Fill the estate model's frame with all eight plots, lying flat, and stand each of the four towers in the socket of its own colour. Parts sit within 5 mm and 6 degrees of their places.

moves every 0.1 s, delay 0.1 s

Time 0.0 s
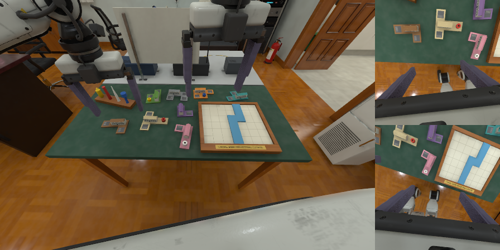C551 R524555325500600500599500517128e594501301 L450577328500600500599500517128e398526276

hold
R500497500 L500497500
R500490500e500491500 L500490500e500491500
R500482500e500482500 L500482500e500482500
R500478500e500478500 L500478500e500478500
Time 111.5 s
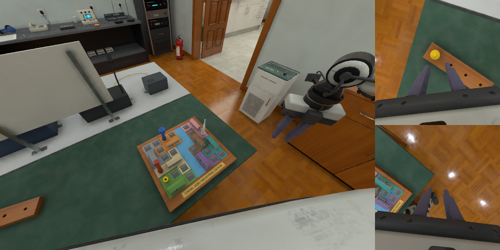C551 R596604319500600500592500461034e641536260 L326628246479597512548500588043e381542178

L495502503500501500500
L489504505
L486506507
L486506508
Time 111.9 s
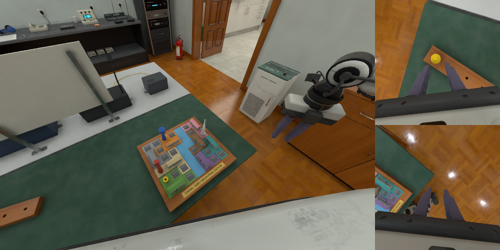C551 R596604319500600500592500461034e641536260 L321630248479597512549500587043e379542182

L487505508
L490504506500500500460
L494503503500500500460
L497501502500500501460
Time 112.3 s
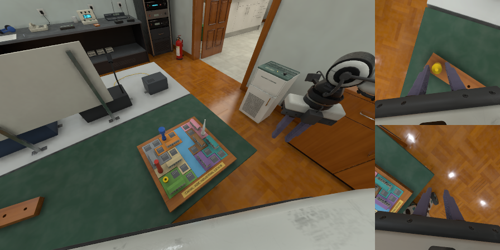C551 R596604319500600500592500461034e641536260 L317632250479597512549500587024e377542187

L499500501500500501470
hold
hold
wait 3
L500495500
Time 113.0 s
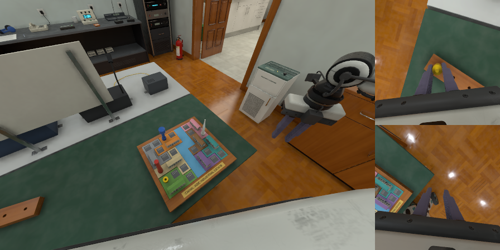C551 R596604319500600500592500461034e641536260 L317632250478597512549500587024e377541188

L500487500
L500475500
L502464501e503502493
L511458507e504503492
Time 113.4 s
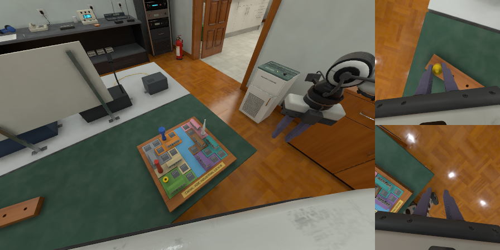C551 R596604319500600500592500461034e641536260 L317623251478597512549500587024e378542185

L520458514e501500497
L533467522e500499500
L544478528500499499500e498499504
L548489530e496497508
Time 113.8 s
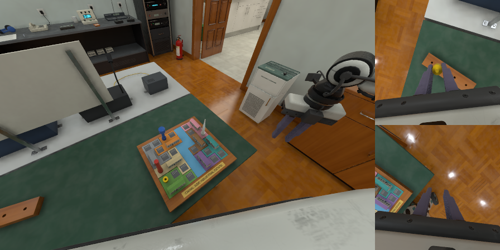C551 R596604319500600500592500461034e641536260 L329607258478597512548500587024e378541184

L551497529e495499511
L552500528
L552501527
L552501525
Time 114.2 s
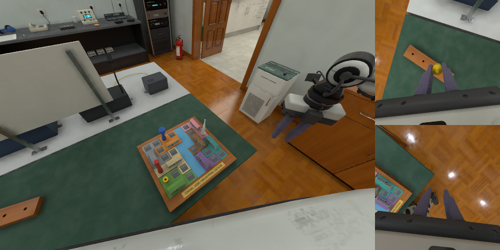C551 R596604319500600500592500461034e641536260 L351605271478597512548500588024e376540189

L552501523
L552500521500500499500
L552500519
L553500518
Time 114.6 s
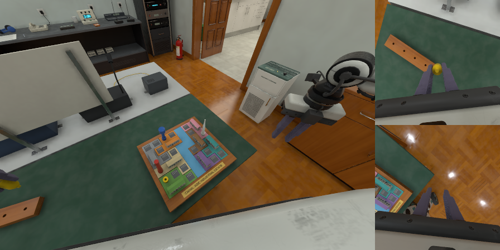C551 R596604319500600500592500461034e641536260 L377605281478597512548500588024e372538201

L554500516
L554501514
Re500501500 L553500513e499495548
L553500512500499500500e502493552
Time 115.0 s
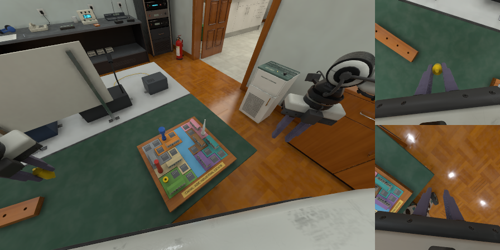C551 R596604319500600500592500461034e641536260 L401605288478597511548500588024e370537220

L554500510e507494556
L555501508e511496556
L556500507e516496557
L556500505e525495559
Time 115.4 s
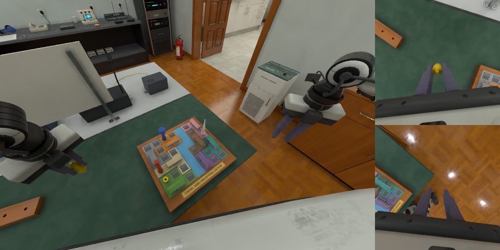C551 R596604319500600500592500461034e641536260 L422606291477597511547501588024e376535246

L556500504
L556500502
L557500500
L557500499
